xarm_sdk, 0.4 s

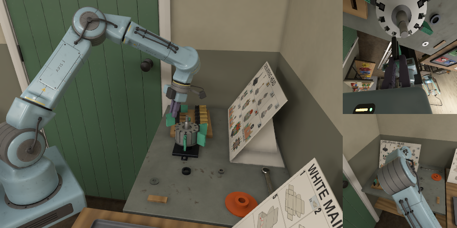R 549 -90 168, -27 4 -96, -12 -99 -1, 9. Camera 63 -749 606, 52 71 -47, 81 -59 -1
arm.set_servo_cartesian([549.0, -90.0, 168.3, -179.6, 16.0, -6.6])
arm.set_gripper_position(101)

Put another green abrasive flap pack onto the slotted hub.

arm.set_servo_cartesian([538.3, -100.8, 155.3, -179.7, 15.9, -15.5])
arm.set_gripper_position(0)
